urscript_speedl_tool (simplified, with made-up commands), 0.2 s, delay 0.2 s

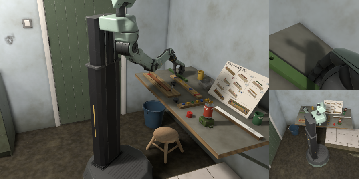R 433 834 2115, 2 100 0, 93 -2 36, 18, tips 19 37 149, 31 74 150, 8 74 150, -13 49 71. Base. Camera 854, 1 43 90, 100 -2 0

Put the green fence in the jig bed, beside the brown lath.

speedl(in_tool([-0.002, 0.000, -0.102, 0.00, 0.00, 0.00]), a=5)
rq_move(248)
set_thumb([0.000, 0.000, 0.000])
set_index([0.000, 0.000, 0.000])
set_middle([0.000, 0.000, 0.000])
set_ring([0.000, 0.000, 0.000])
set_base([0.000, 0.000, 0.00])
